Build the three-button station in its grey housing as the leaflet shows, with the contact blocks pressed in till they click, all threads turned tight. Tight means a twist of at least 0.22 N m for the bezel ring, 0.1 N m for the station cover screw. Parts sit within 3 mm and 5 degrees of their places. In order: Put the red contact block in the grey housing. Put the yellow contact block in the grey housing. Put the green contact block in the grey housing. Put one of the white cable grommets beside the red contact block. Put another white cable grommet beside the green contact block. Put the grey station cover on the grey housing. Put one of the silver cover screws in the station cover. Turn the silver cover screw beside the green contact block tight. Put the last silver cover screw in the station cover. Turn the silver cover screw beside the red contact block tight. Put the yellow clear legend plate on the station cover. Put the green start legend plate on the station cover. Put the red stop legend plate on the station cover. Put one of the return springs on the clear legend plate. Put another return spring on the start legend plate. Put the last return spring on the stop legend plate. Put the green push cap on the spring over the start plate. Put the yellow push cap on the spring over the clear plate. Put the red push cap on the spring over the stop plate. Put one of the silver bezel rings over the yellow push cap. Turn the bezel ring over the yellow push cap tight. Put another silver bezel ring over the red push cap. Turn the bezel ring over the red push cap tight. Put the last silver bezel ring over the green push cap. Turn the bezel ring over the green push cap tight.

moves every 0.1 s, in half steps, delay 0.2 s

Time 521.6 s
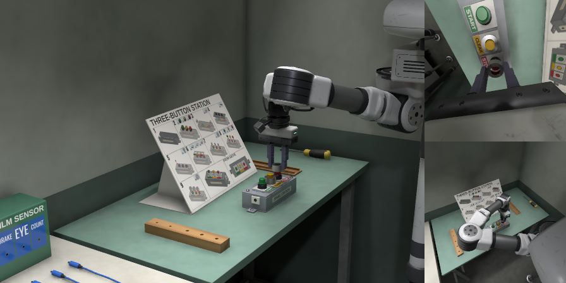C516 R552647684499600500417500556034e549567596

R500510500
hold
R500504500
hold
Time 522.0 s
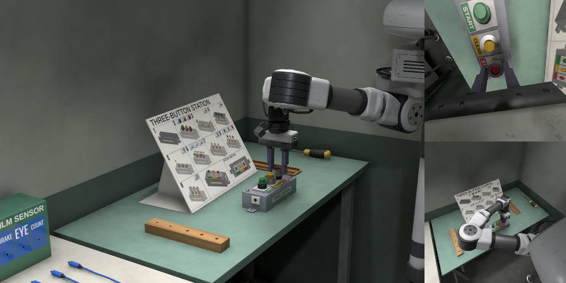C516 R552649684499600500417500556034e549568597

R500504500
R500504500
R500504500
R500504500
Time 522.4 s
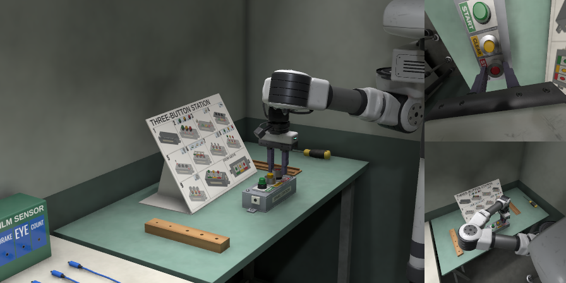C516 R552650684499600500417499556034e549568597

R500504500
R500504500
R500504500
hold
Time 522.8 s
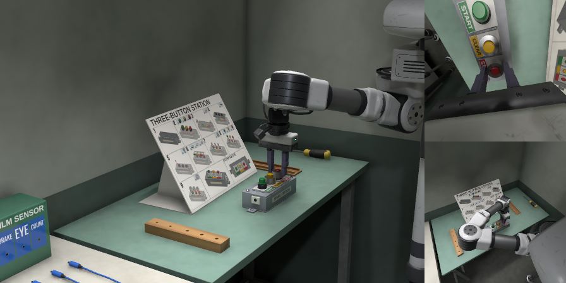C516 R552651684499600500417499556034e548569597

hold
R500502500498528499500
R500502500498560499500
R500502500501592498500
R500502500501612498500
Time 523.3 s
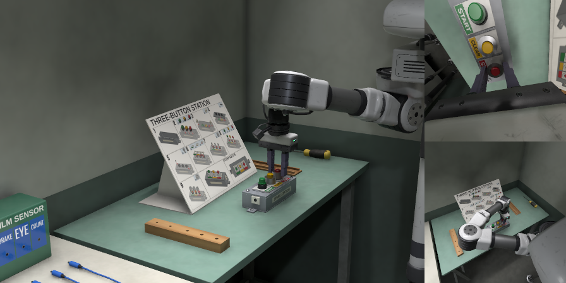C516 R552651684499600500435500576034e548569597

R500502500500622497500
R500502500500622500500
R500502500500622500500e497520497
R500502500500622500500
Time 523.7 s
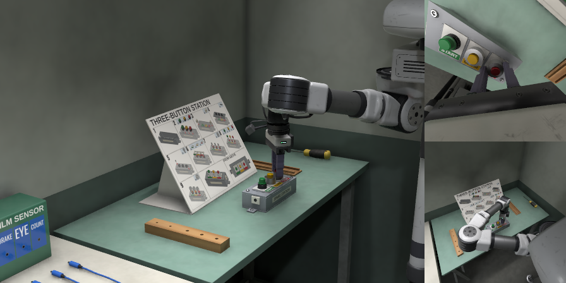C516 R552651684500600500502500600034e548572596

R500502500501624498500
R500502500500624500500
R500502500500622500500
R500502500501622498500
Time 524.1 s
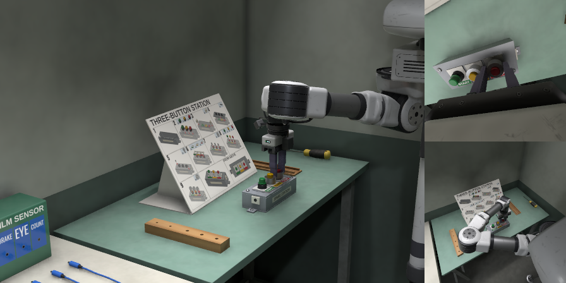C516 R552651684499600500577500563034e548574596

R500502500501622498500
R500502500501624498500
R498502499500624497500e498518496
R498502499500624497500
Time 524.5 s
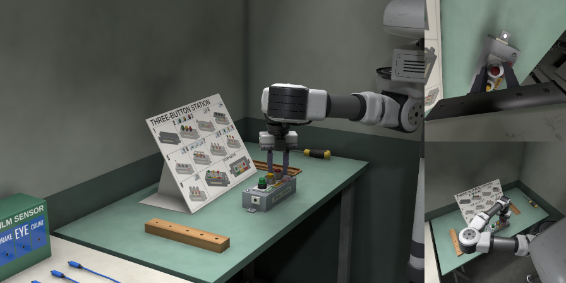C516 R552651684499600500598501483034e548576595

R498502499500622497500
R498502499500622500500
R498502499500622500500
R498502499498622499500
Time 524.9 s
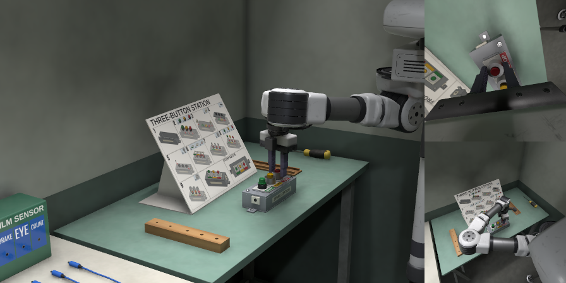C516 R553651684500600501551501414034e547579595

R498502499500622500500
R498502499500622500500
R497502500500624500500e499512502
R497502500500624500500
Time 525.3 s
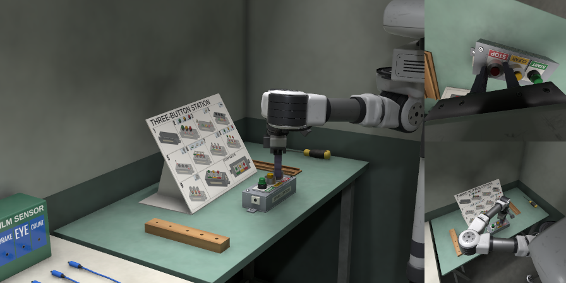C516 R553651684500600500468500405034e547579595

R499502502500622500500
R499502502500618500500
R499502502500604500500
R499502502501582498510
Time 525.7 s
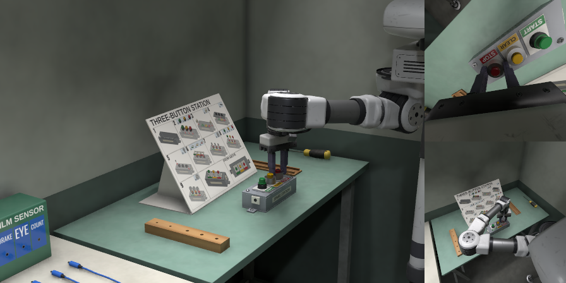C516 R553651684500600500408500462034e547581595

R499502502501548498506
hold
hold
R500500500500500500500
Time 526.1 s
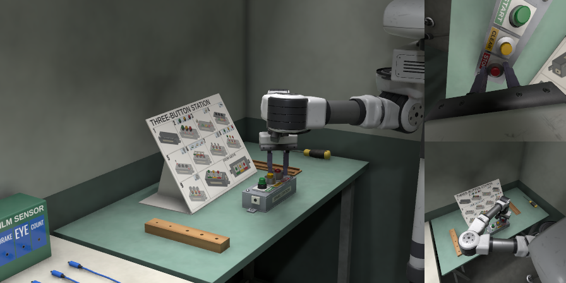C516 R552651684500600500400500500040e547581594

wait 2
R500490500500466500500
R500480500500430500500
R500484500500400500500
R500494500498384499500e500492503
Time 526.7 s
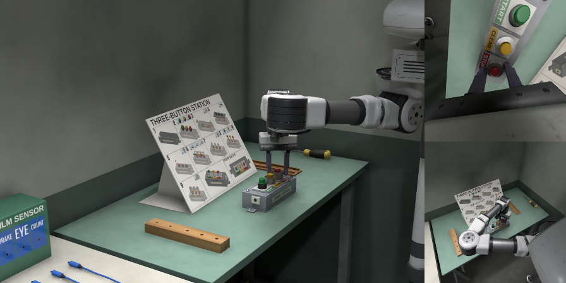C516 R552650684500600500401500485040e547580594

R500500500498376499500
R500500500499372502500
R502500501499372502500
R502500501500372500500
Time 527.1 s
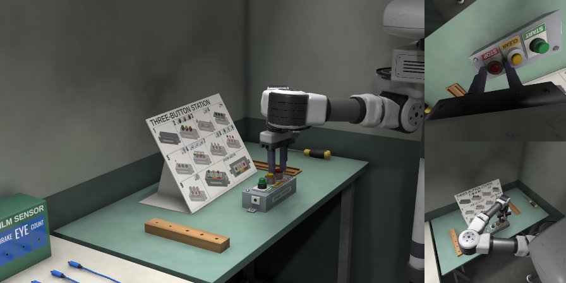C516 R552649684500600500443500418040e548578595

R500500500500372500500e501494498
R498500499500372500500
R500500500500374500500
R500500500499374502500
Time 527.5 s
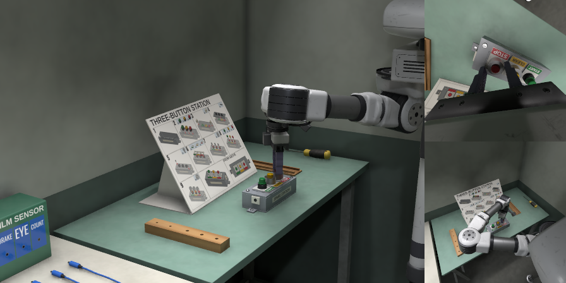C516 R552649684500600500529500404040e548576595

R500500500499372502500
R500500500500372500500
R500500500500372500500
R500500500500372500500
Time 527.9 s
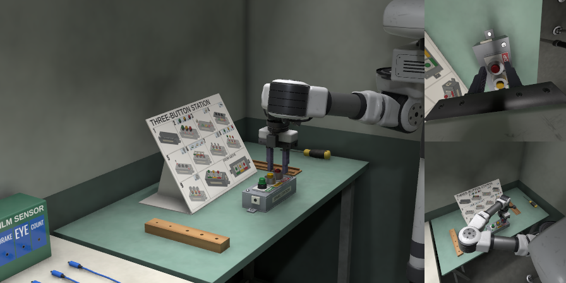C516 R552649684500600500593500462040e548572596

R500500500500372500500
R500500500500372500500e503488503
R500500500499372502500
R500500500499374502500
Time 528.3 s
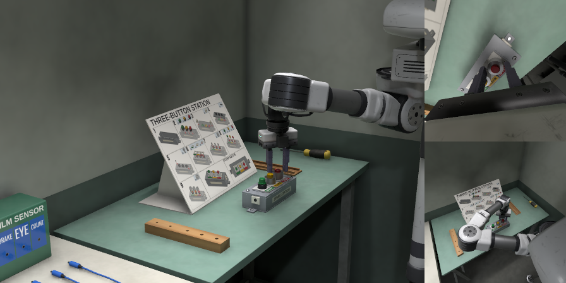C516 R552649684500600500587500549040e549569596

R500500500499374502500
R500500500500372500500
R500500500500372500500
R500500500500372500500e502494501
